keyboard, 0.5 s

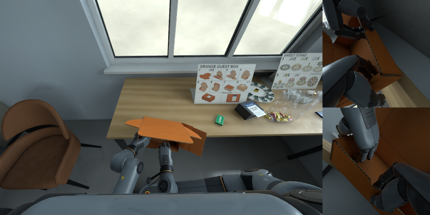R 6 663 243, -1 73 69, -2 -69 73, 0, tips 17 39 123, 24 54 124, 6 51 124, -13 48 119. L -126 611 304, -28 38 88, -96 -14 -24, 44, tips 17 -26 124, 27 -87 125, 6 -85 125, -16 -83 121. Base. Head -1 50. Camera 1441, 0 76 64, 100 0 0

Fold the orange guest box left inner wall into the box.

R> thumb -1 0 1 index 0 -1 -1 L> a4 r1 s1 x3 thumb 0 -3 0 index 0 -1 0 middle 0 -3 0 ring 0 -3 0
